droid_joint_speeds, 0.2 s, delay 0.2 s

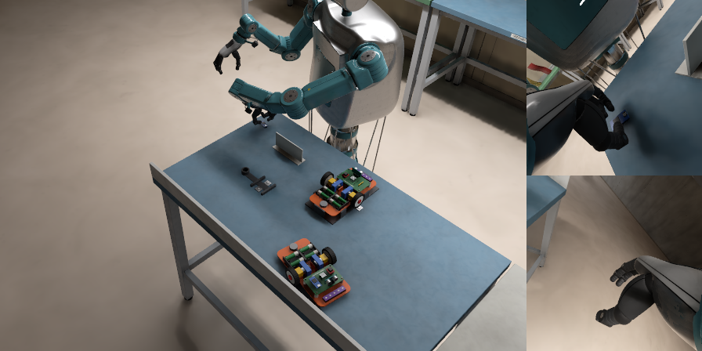R joints 16 27 5 127 27 -99 12, 446 -319 127, 0 0 -100, 100 0 0, 62, tips 15 8 124, 24 85 125, 6 86 125. L joints 69 -3 -85 58 99 -93 -110, 369 -34 17, 0 0 -100, 98 18 0, 15, tips 17 -26 107, 17 -67 108, 6 -44 74. Torso joints 350. Base. Camera 896 1642 1389, -21 -69 -69, -95 30 0

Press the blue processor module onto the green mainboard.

[0.00, 0.00, 0.00, -0.01, 0.00, 0.01, 0.00, 0.35, 0.000, 0.000, 0.000, 0.000, 0.000, 0.000, 0.000, 0.000, 0.000, -0.02, -0.02, 0.00, -0.06, -0.01, 0.00, -0.04, 0.90, 0.000, 0.000, 0.000, 0.000, 0.000, 0.000, 0.000, 0.000, 0.000, 0.000, 0.000, 0.000, 0.00]
